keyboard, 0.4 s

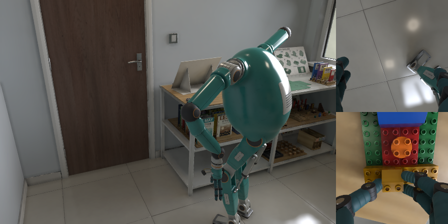R 686 643 2130, -2 100 5, 72 -2 69, 25, tips 0 -21 145, 12 22 146, -12 21 146. L 262 959 1215, 0 100 1, -8 -1 100, 126, tips 0 75 145, 12 -74 147, -12 -74 147. Base. Camera 1480, 0 38 93, 100 0 0

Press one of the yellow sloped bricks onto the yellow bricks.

R> f1 x22 thumb 0 -19 10 index 0 17 8 middle 0 17 7
